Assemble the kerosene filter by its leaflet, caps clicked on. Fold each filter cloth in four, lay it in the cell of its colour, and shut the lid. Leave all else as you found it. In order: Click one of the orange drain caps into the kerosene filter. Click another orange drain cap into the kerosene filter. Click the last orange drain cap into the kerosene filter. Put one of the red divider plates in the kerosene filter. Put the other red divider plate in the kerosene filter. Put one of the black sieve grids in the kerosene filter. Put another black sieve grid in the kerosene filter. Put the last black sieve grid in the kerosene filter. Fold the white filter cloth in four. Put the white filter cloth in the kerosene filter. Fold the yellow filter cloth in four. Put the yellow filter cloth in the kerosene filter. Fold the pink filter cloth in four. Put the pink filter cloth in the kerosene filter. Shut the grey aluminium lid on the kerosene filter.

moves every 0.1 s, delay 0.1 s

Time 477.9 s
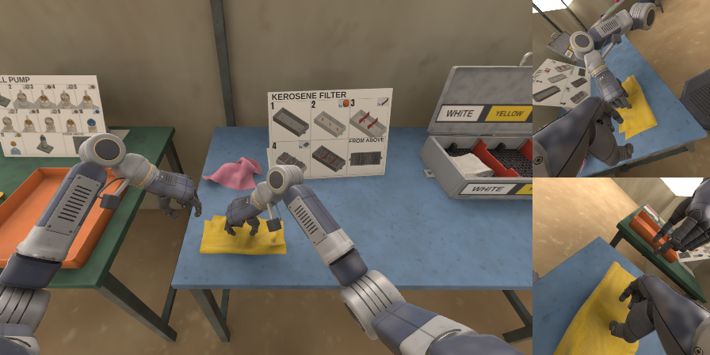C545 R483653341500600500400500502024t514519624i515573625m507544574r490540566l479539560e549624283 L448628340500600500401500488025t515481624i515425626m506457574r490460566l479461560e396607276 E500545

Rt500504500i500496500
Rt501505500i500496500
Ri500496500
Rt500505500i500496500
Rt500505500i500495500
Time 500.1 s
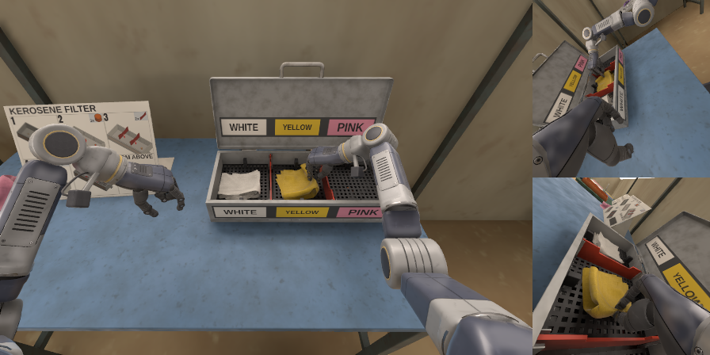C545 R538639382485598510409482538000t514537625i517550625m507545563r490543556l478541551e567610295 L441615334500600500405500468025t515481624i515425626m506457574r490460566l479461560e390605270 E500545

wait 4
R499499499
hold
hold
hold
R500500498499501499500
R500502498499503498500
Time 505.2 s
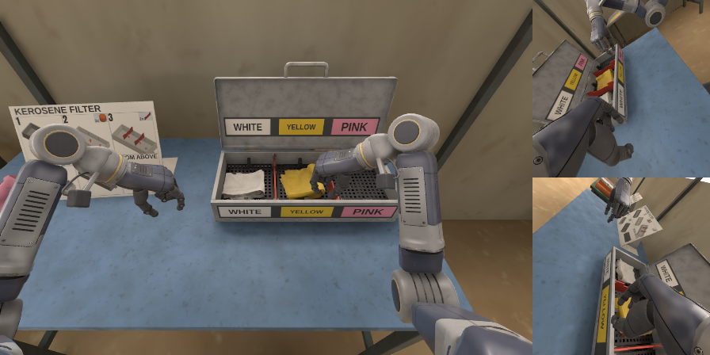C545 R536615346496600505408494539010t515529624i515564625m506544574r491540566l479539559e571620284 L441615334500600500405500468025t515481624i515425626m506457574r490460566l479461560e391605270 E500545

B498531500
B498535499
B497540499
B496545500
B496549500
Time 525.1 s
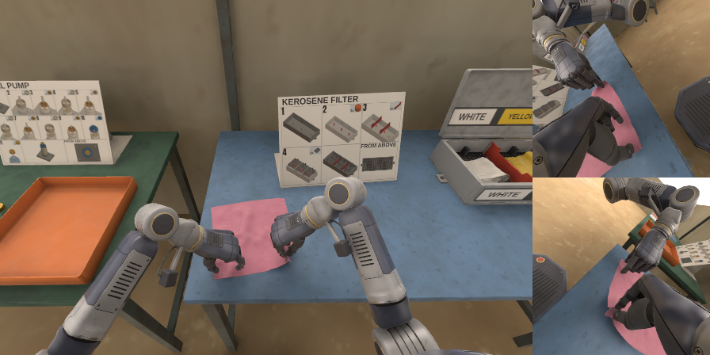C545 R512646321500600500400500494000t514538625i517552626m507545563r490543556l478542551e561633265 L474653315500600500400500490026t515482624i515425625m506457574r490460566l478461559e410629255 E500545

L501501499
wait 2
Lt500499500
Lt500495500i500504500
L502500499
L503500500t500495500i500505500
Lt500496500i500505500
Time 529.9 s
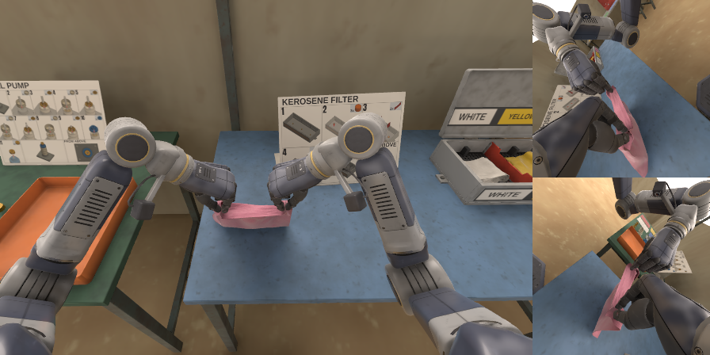C545 R510609331499598517400500497000t514539625i516553626m507545563r490543556l478542551e570616288 L474609330500598517400500497000t514463625i517448626m506455563r490457556l478459551e402606285 E500545

R499473501500502500500e514473517 L498473503500502500500
R500477501500502500500e513475514 L498477503
R501482501e512479510 L498481503500501500500
R501487500e510483507 L499487501
R501492500e508488504 L499493500
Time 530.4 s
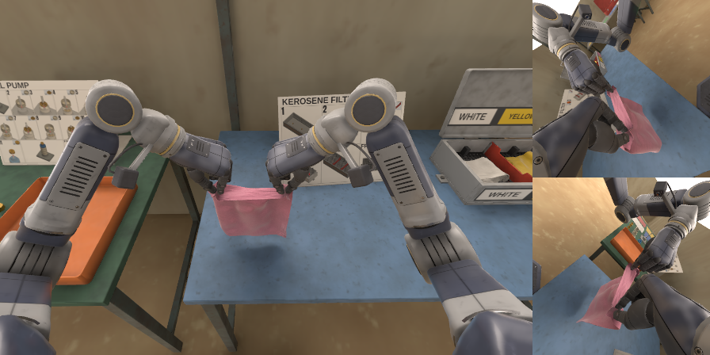C545 R510596333500598518400500500000t514539625i516553626m507545563r490543556l478542551e577602296 L474596333501598518400501500000t514462625i516448626m506455563r490457556l478459551e402596292 E500545

L499497500
R501499499
hold
hold
hold
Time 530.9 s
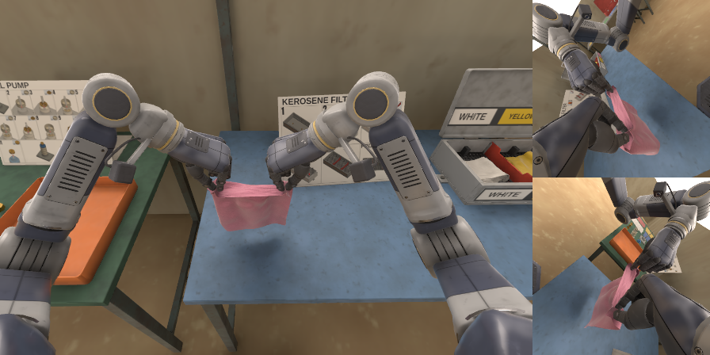C545 R510595333500598518400500500000t514539625i516553626m507545563r490543556l478542551e579599298 L474594333501598517400501500000t514462625i516448626m506455563r490457556l478459551e402594293 E500545

L499501499500500501500
hold
hold
hold
hold
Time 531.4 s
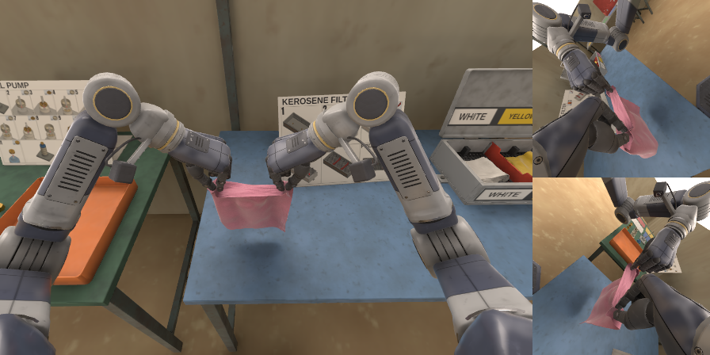C545 R510595333500598518400500500000t514539625i516553626m507545563r490543556l478542551e579599298 L474594333500598517400500501000t514462625i516448626m506455563r490457556l478459551e402594293 E500545

hold
hold
hold
hold
hold
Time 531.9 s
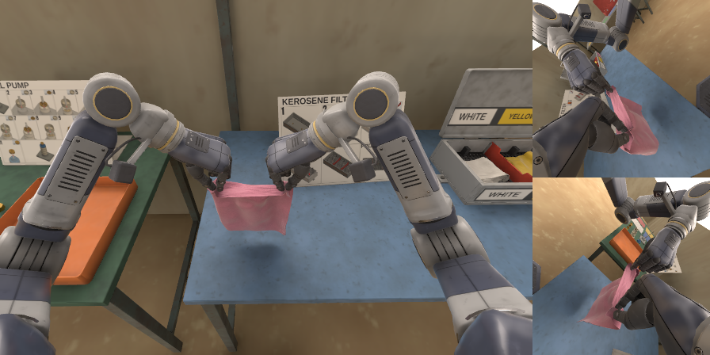C545 R510595333500598518400500500000t514539625i516553626m507545563r490543556l478542551e579599298 L474594333500598517400500501000t514462625i516448626m506455563r490457556l478459551e402594293 E500545

hold
hold
hold
hold
hold
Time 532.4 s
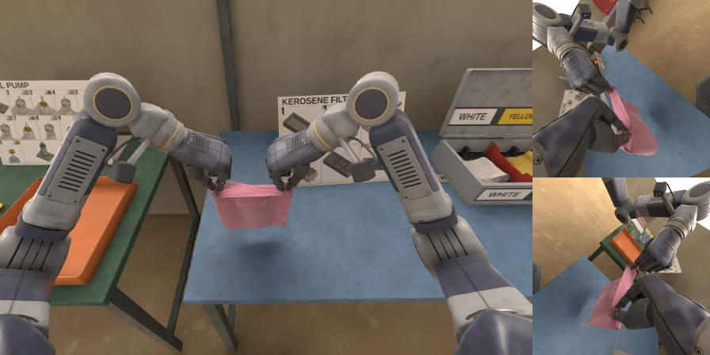C545 R510595333500598518400500500000t514539625i516553626m507545563r490543556l478542551e579599298 L474594333500598517400500501000t514462625i516448626m506455563r490457556l478459551e402594293 E500545

hold
hold
hold
hold
hold
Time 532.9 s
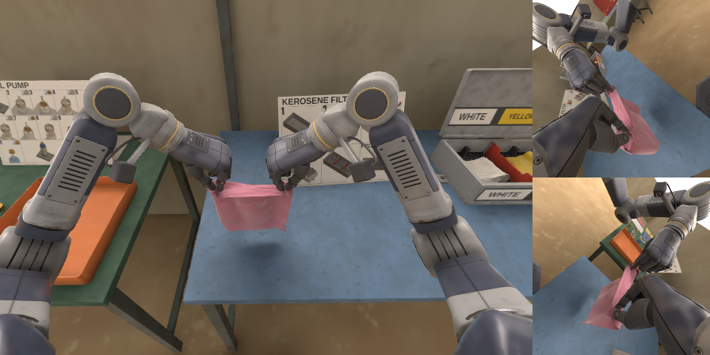C545 R510595333500598518400500500000t514539625i516553626m507545563r490543556l478542551e579599298 L474594333500598517400500501000t514462625i516448626m506455563r490457556l478459551e402594293 E500545

hold
hold
hold
hold
hold
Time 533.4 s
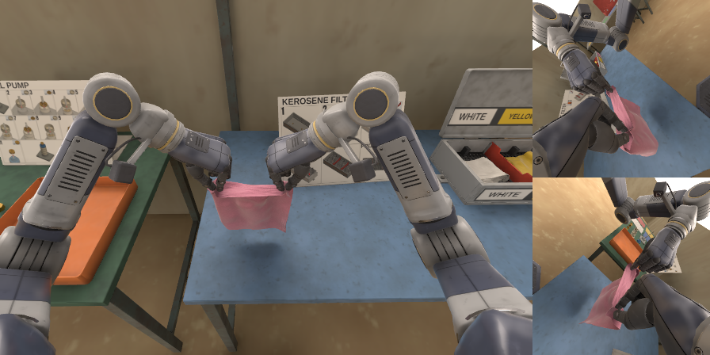C545 R510595333500598518400500500000t514539625i516553626m507545563r490543556l478542551e579599298 L474594333500598517400500501000t514462625i516448626m506455563r490457556l478459551e402594293 E500545

hold
hold
hold
hold
hold
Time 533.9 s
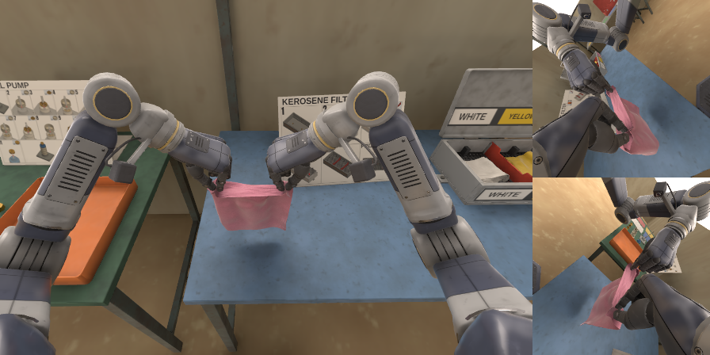C545 R510595333500598518400500500000t514539625i516553626m507545563r490543556l478542551e579599298 L474594333500598517400500501000t514462625i516448626m506455563r490457556l478459551e402594293 E500545

hold
hold
hold
hold
hold
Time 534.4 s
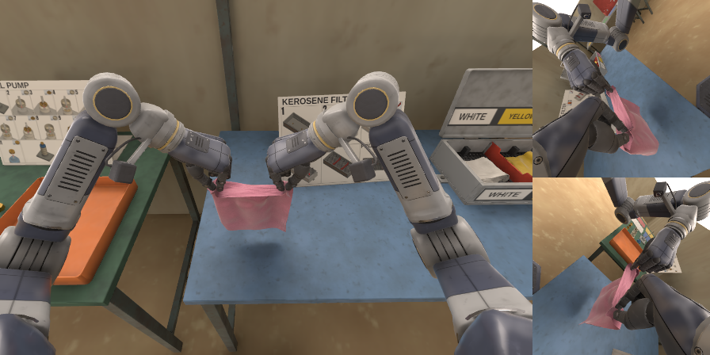C545 R510595333500598518400500500000t514539625i516553626m507545563r490543556l478542551e579599298 L474594333500598517400500501000t514462625i516448626m506455563r490457556l478459551e402594293 E500545

hold
L499500499500498500500
L499500499499496500500
L499501499498494499500
L500501500498491499500
L500501500497487499500
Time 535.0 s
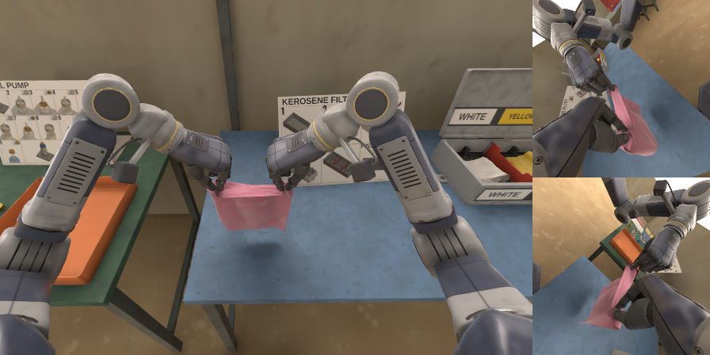C545 R510595333500598518400500500000t514539625i516553626m507545563r490543556l478542551e579599298 L474594333500599516400501494000t514462625i516448626m506455563r490457556l478459551e402595293 E500545

L500501500497484499500
L500500499496482499500
L500500499496482499500e496498498
L500500500496483499500
L500500500496483498500
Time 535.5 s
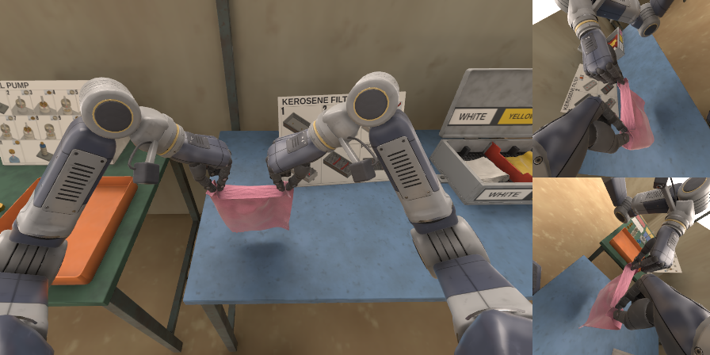C545 R510595333500598518400500500000t514539625i516552626m507545563r490543556l478542551e579599298 L474595333498600508407501464000t514462625i516448626m506455563r490457556l478459551e401595292 E500545

L500500499497483498500
R500500499500501500500 L500500499497483499500
L500499499497486499500
L501499500497489499500
L501499500498493500500
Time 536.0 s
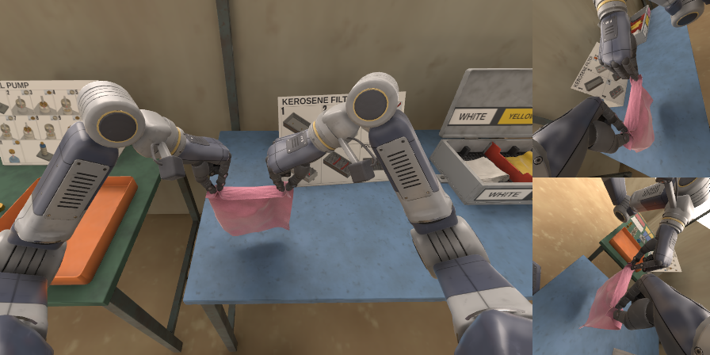C545 R510595333500598518400500501000t514539625i516552626m507545563r490543556l478542551e579599297 L474595333500600501422501438000t514462625i517448626m506455563r490457556l478459551e401595292 E500545

L501500499499496500500
hold
hold
hold
hold
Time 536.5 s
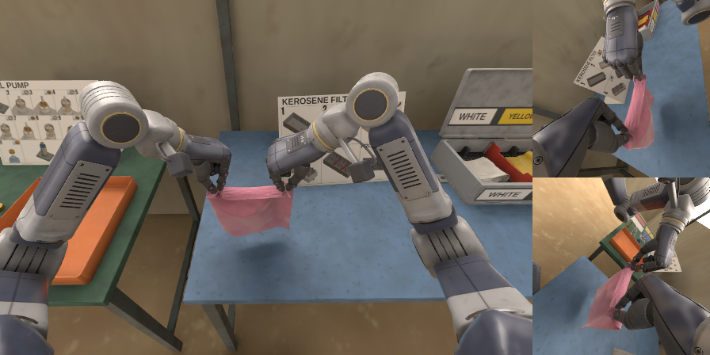C545 R510595333500598518400500501000t514539625i516552626m507545563r490543556l478542551e579599297 L474595333500600500425500434000t514462625i517448626m506455563r490457556l478459551e401594292 E500545

hold
hold
hold
hold
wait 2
R500499499 L499499499
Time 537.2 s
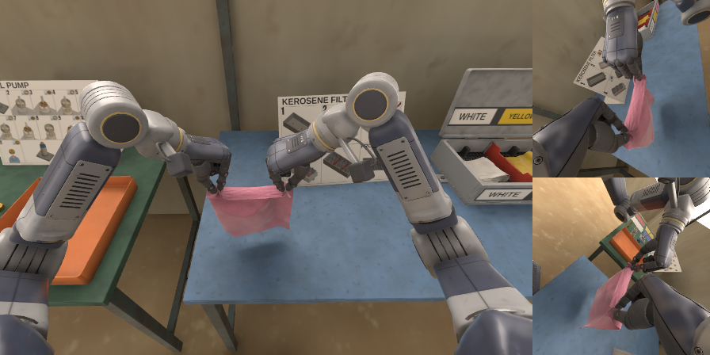C545 R510595333500598518400500501000t514539625i516552626m507545563r490543556l478542551e579599297 L474595333500600500425500434000t514462625i517448626m506455563r490457556l478459551e401594292 E500545

R498499500 L497499500501502500500
R495499501 L495499501501505501500
R493499501 L493499501501507501500
R491499502 L491498502502509501500
R489499504 L489498503502510501500
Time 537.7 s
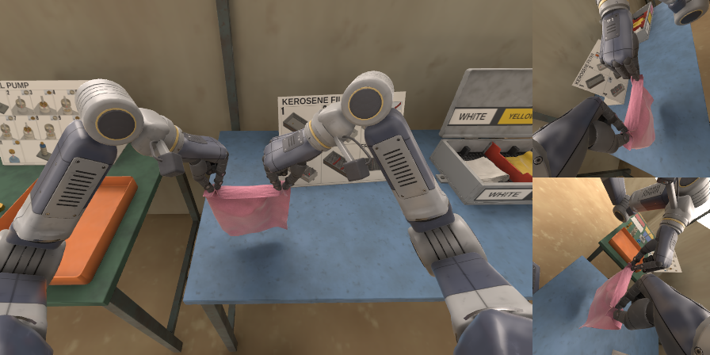C545 R508595333500598517400500501000t514539625i516552626m507545563r490543556l478542551e578598298 L472594334499600501421500439000t514462625i517448626m506455563r490457556l478459551e400594292 E500545

R488498504 L488498503502511502500
R489498503 L488499503503512502500e494497496
R492501499501500500500 L491501500503512502500
R495504495503500500500 L495504495502512501500
R500507491504500500500 L500507491502512501500
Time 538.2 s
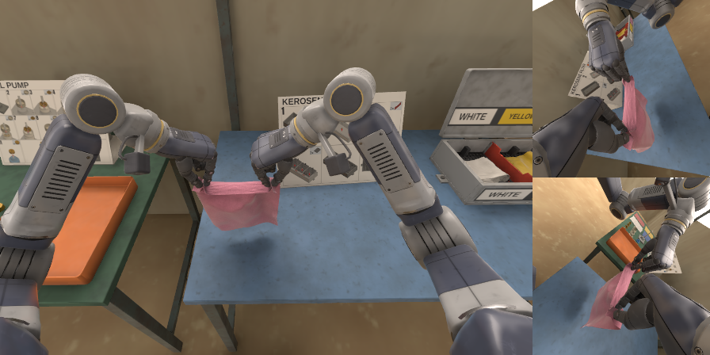C545 R502595335500598518400500501000t514539625i516552626m507545563r490543556l478542551e575597301 L466594336497600506410500457000t514462625i516448626m506455563r490457556l478459551e398594289 E500545

R505509489504500500500 L503509489502512501500
R510509490504500500500 L509509489502511501500
R514508492504500500500 L514507492502508501500
R519506495503500500500 L518506495502506501500
R522505497502500500500 L521506497502506501500
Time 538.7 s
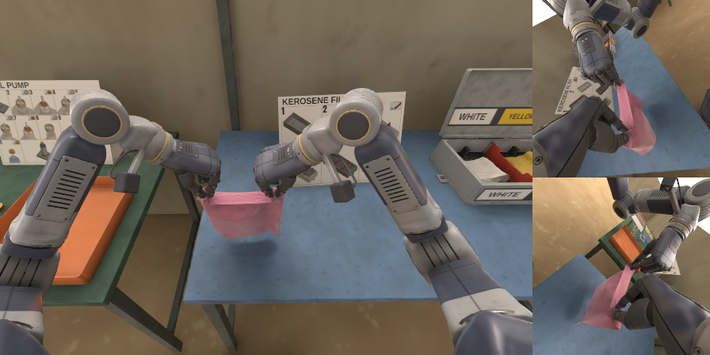C545 R505599331500597525400500501000t514539625i516552626m507545563r490543556l478542551e578603296 L469599332497599511403500476000t514462625i516448626m506455563r490457556l478459551e399598288 E500545

R523505499 L522505499502505500500
R522504501501500500500 L522504500502504500500
R521503502 L521503502501503500500
R521503502 L521503503e509495510
R518503502 L518503502500501500500
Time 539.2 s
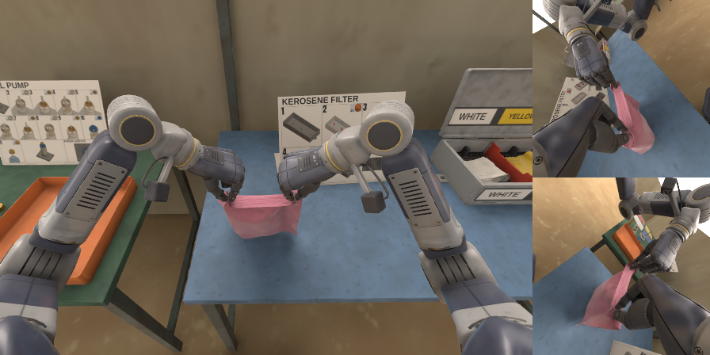C545 R516602331500596528400500501000t514539625i516552626m507545563r490543556l478542551e584608289 L480602332498599514401500485000t514462625i516448626m506455563r490457556l478459551e405599293 E500545

R514502502 L514502502
R509501501 L509501501500501500500
R506500500 L505500500
R503500499
L500499499
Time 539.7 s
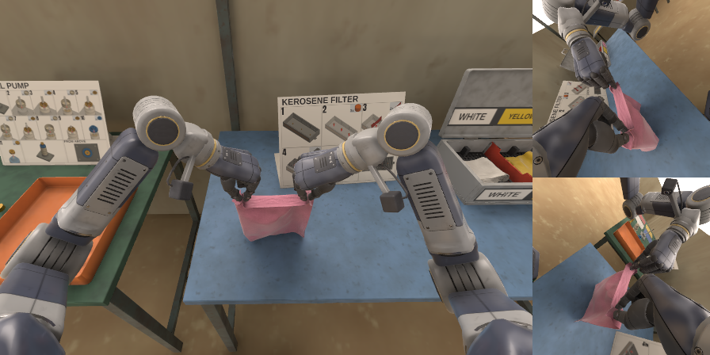C545 R523603333500596528400500500000t514539625i516552626m507545563r490543556l478542551e586609286 L487603333498599514401500487000t514462625i516448626m506455563r490457556l478459551e408597296 E500545

hold
hold
hold
hold
hold
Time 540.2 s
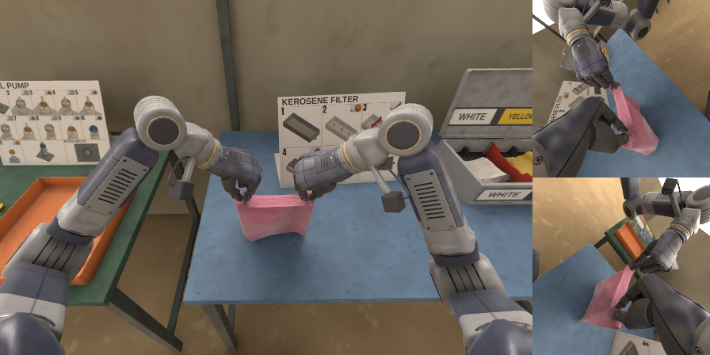C545 R523603333500596528400500501000t514539625i516553626m507545563r490543556l478542551e586609286 L487603333498599514401500487000t514462625i516448626m506455563r490457556l478459551e408597296 E500545

hold
hold
hold
hold
hold
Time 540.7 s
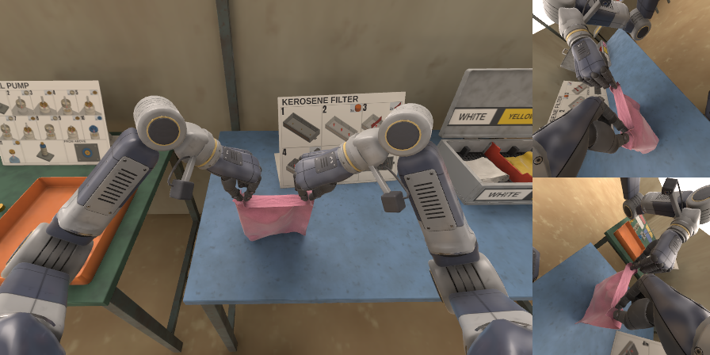C545 R523603333500596528400500501000t514539625i516553626m507545563r490543556l478542551e586609286 L487603333498599514401500487000t514462625i516448626m506455563r490457556l478459551e408597296 E500545

hold
R502500500e504498500 L501500500
R504501500 L504501500
R508502500499500500500 L508502500499501500500
R511504501 L511503500
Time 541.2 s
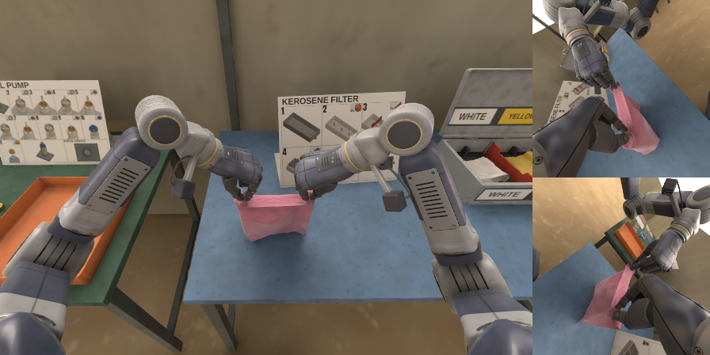C545 R524603333500596528400500500000t514539625i516552626m507545563r490543556l478542551e587608285 L488603333498599514401500487000t514462625i516448626m506455563r490457556l478459551e409597296 E500545

R515505502498500500500 L514505501499502500500
R518506502 L516507503498502500500
R518507504498500500500 L517508505498502500500
R517509507498500500500 L516509506499502500500
R515510509498500499500 L515510508500502500500
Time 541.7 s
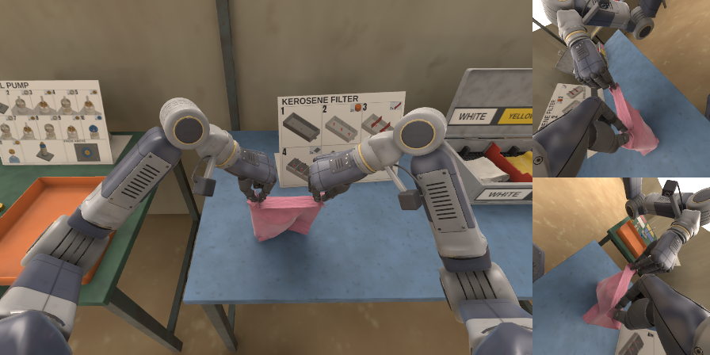C545 R532607334500597524400500500000t514539625i516552626m507545563r490543556l478542551e589610282 L496606334499599510401500490000t514462625i516448626m506455563r490457556l478459551e414597300 E500545

R513509509 L513510509
R511508508499500500500 L510508508501501500500
R509506506499500500500 L508506506501502500500
R506504504 L505504504
R504502502 L503503501
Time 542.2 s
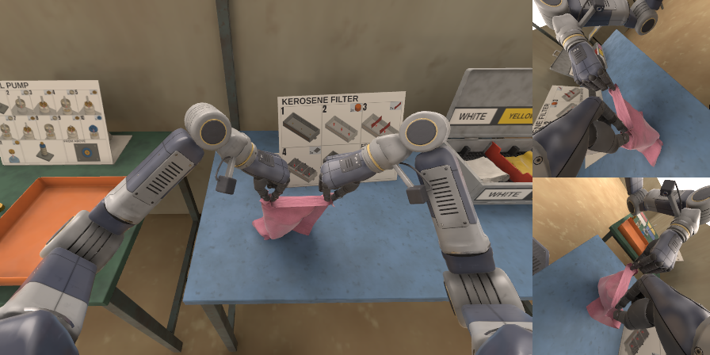C545 R539612339500598521400500500000t514539625i516552626m507545563r490543556l478542551e590611280 L503611339499599510400499493000t514462625i516448626m506455563r490457556l478459551e419597302 E500545

L501501500
hold
hold
hold
R500499499499500500500
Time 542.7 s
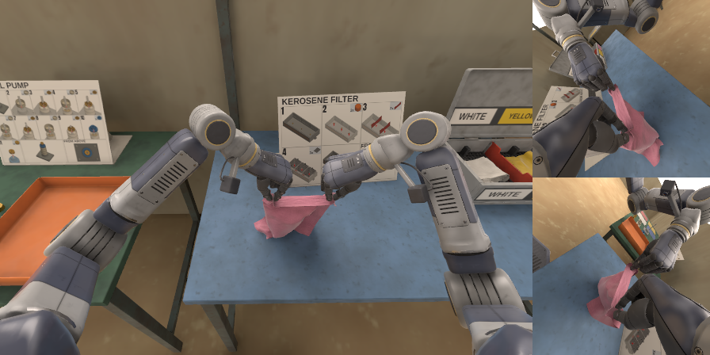C545 R540612340500598521400500500000t514539625i516552626m507545563r490543556l478542551e591611280 L504612340499599511400500493000t514462625i516448626m506455563r490457556l478459551e420598302 E500545

hold
hold
R500498499 L499499498
R501497498501500500500 L500497498
R502494497502500500500 L502493497501501500500
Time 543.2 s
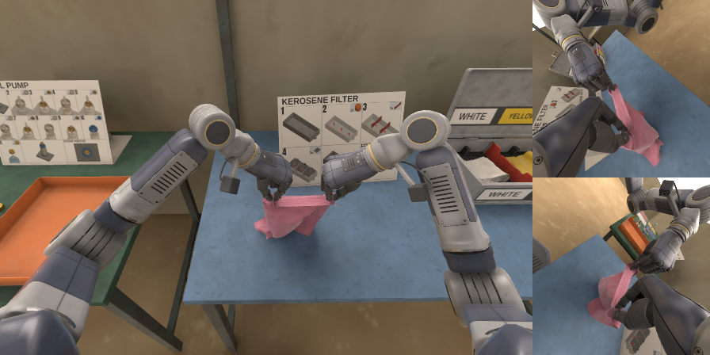C545 R540612339500598520400500500000t514539625i516552626m507545563r490543556l478542551e591611280 L504612340499599511400500493000t514462625i516448626m506455563r490457556l478459551e420598302 E500545

R504490497 L503490497501502500500
R505487496502500500500e510489501 L504487496502502500500e501490505
R506485496502500500500e516485499 L505485496502502500500
R507484497e513485501 L506484496502503500500
R507484498e512485502 L507484498501503500500
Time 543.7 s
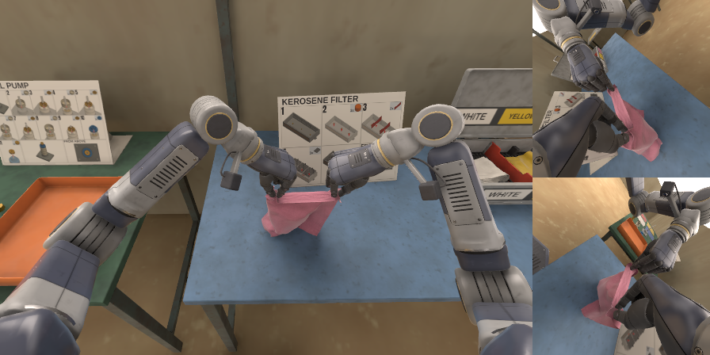C545 R542607338500597524400500500000t514539625i516553626m507545563r490543556l478542551e595607280 L506607338499599513400500496000t514462625i516448626m506455563r490457556l478459551e421594304 E500545

R507486499e512485502 L506486499500502500500
R505489499e510487501 L505489499
R503492499 L503492499500501500500
R502495499 L501494499
R501497499
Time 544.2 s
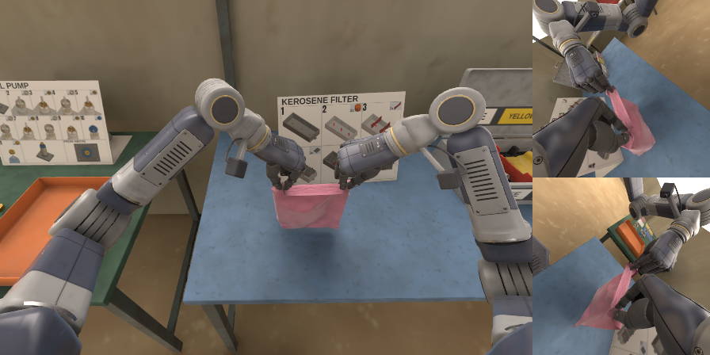C545 R545600338500597524400500500000t514539625i516552626m507545563r490543556l478542551e600600280 L510600338500599514400500500000t514462625i516448626m506455563r490457556l478459551e424589307 E500545

hold
hold
hold
hold
hold
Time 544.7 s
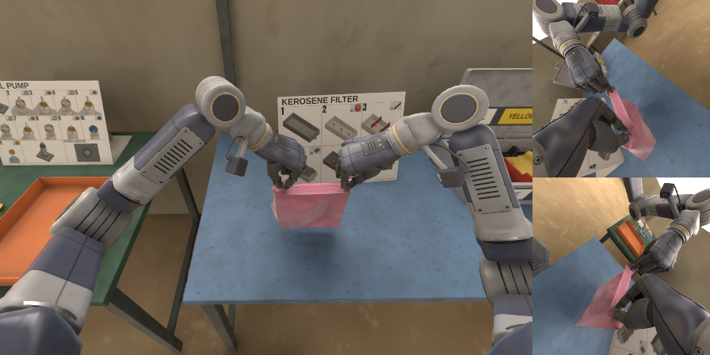C545 R546600338500597524400499500000t514539625i516553626m507545563r490543556l478542551e600600280 L510599338500599514400500500000t514462625i516448626m506455563r490457556l478459551e424589308 E500545

hold
hold
hold
hold
hold
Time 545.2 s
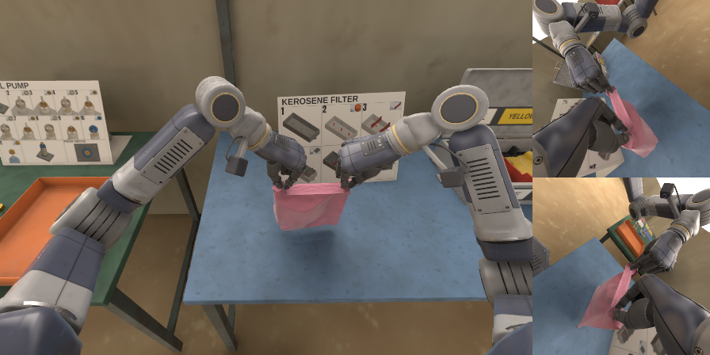C545 R546600338500597524400500500000t514539625i516553626m507545563r490543556l478542551e600600280 L510599338500599514400500500000t514462625i516448626m506455563r490457556l478459551e424589308 E500545

hold
hold
hold
hold
hold
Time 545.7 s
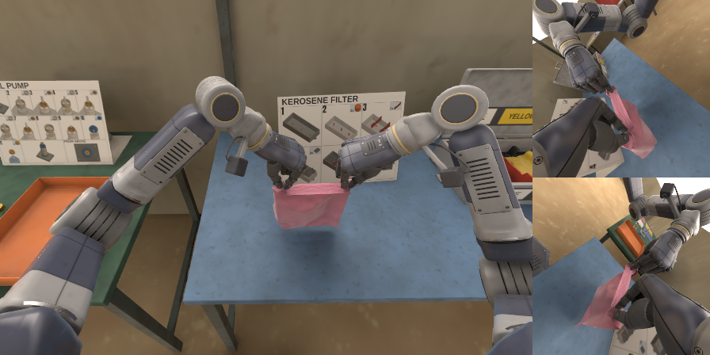C545 R546600338500597524400500500000t514539625i516553626m507545563r490543556l478542551e600600280 L510599338500599514400500500000t514462625i516448626m506455563r490457556l478459551e424589308 E500545

hold
hold
hold
hold
hold
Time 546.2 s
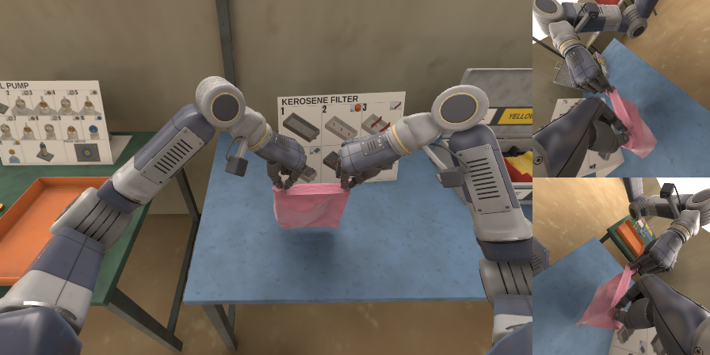C545 R546600338500597524400500500000t514539625i516553626m507545563r490543556l478542551e600600280 L510599338500599514400500500000t514462625i516448626m506455563r490457556l478459551e424589308 E500545

B497498500
B488492502
B476484504
R502498494501500500500 B469479505
B473482504
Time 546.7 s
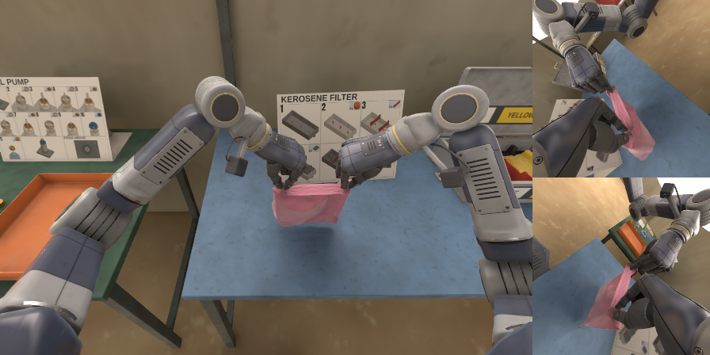C545 R546600337500597523400500500000t514539625i516553626m507545563r490543556l478542551e601600278 L510600337500599513400500500000t514462625i516448626m506455563r490457556l478459551e426589305 E500545

B485490502
hold
hold
hold
hold
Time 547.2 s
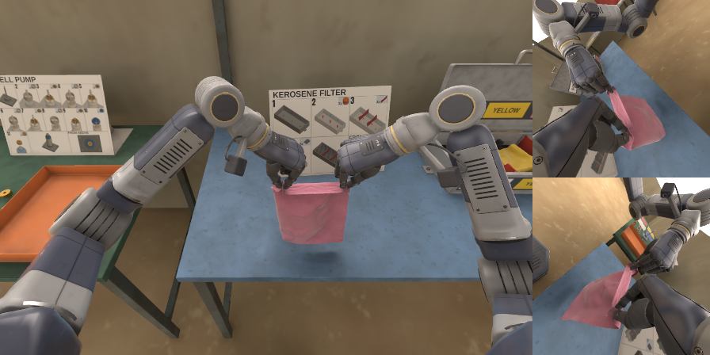C545 R545600339500597524400500500000t514539625i516552626m507545563r490543556l478542551e600600281 L509600339500599514400500500000t514462625i516448626m506455563r490457556l478459551e424589308 E500545

hold
hold
hold
hold
hold
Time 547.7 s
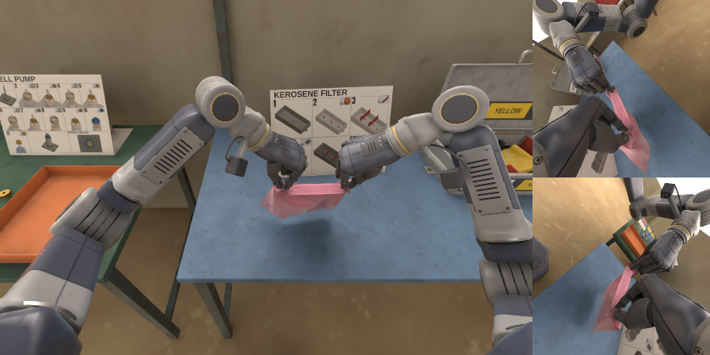C545 R546600338500597524400500500000t514539625i516552626m507545563r490543556l478542551e600600281 L510599338500599514400500500000t514462625i516448626m506455563r490457556l478459551e424589308 E500545

hold
hold
hold
hold
hold
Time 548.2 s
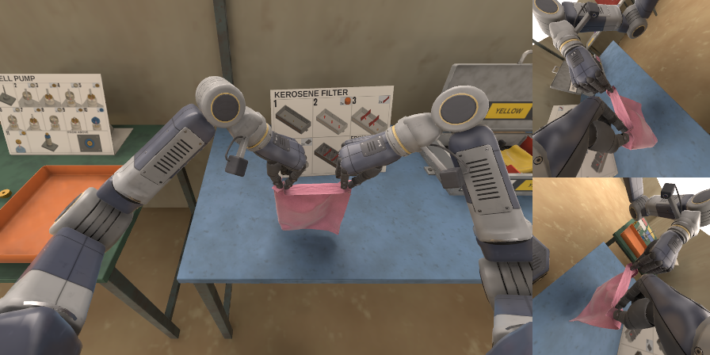C545 R546600338500597524400500500000t514539625i516552626m507545563r490543556l478542551e600600280 L510599338500599514400500500000t514462625i516448626m506455563r490457556l478459551e424589308 E500545

hold
hold
hold
hold
hold
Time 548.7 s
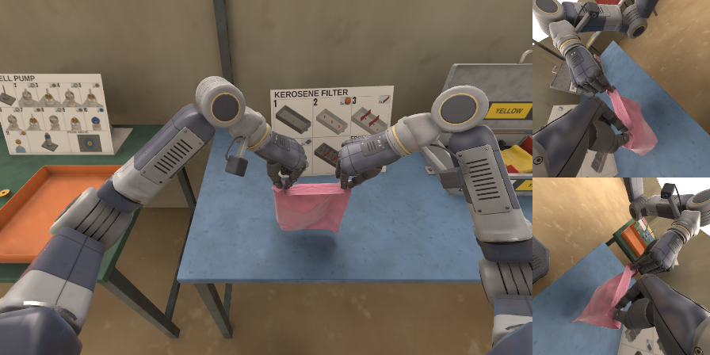C545 R546600338500597524400500500000t514539625i516552626m507545563r490543556l478542551e600600280 L510599338500599514400500500000t514462625i516448626m506455563r490457556l478459551e424589308 E500545

hold
hold
hold
hold
hold
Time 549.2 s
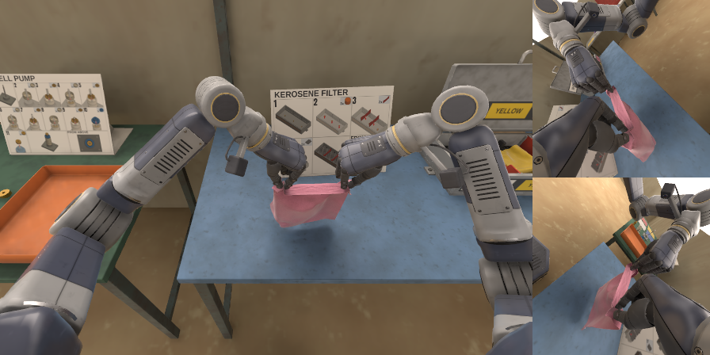C545 R546600338500597524400500500000t514539625i516552626m507545563r490543556l478542551e600600280 L510599338500599514400500500000t514462625i516448626m506455563r490457556l478459551e424589308 E500545

hold
hold
hold
hold
hold
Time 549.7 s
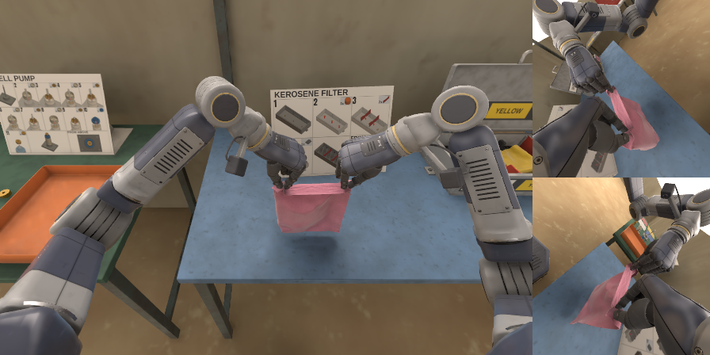C545 R546600338500597524400500500000t514539625i516552626m507545563r490543556l478542551e600600280 L510599338500599514400500500000t514462625i516448626m506455563r490457556l478459551e424589308 E500545

hold
hold
hold
hold
hold
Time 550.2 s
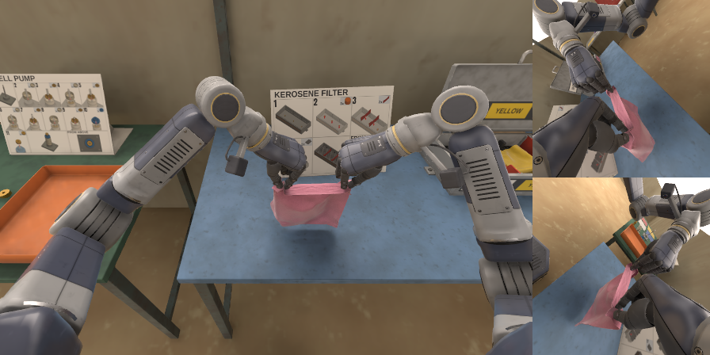C545 R546600338500597524400500500000t514539625i516552626m507545563r490543556l478542551e600600280 L510599338500599514400500500000t514462625i516448626m506455563r490457556l478459551e424589308 E500545

hold
hold
hold
hold
hold
